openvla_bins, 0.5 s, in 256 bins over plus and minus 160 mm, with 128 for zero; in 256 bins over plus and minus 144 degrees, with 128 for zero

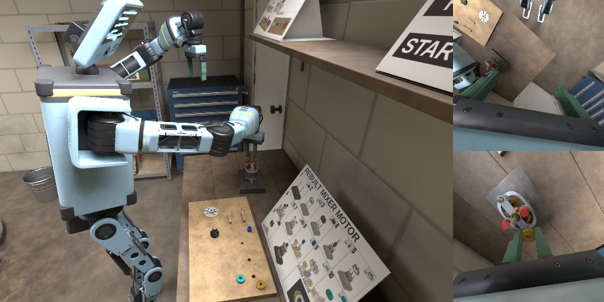R 115 19 1189, 2 88 48, -92 -16 34, 24. L -128 -327 1082, 2 88 48, -54 -39 74, 110. Base. Camera 1547, -2 -88 -48

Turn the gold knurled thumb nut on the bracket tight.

128 129 128 129 178 155 28 128 128 128 128 128 128 255 128 128 128
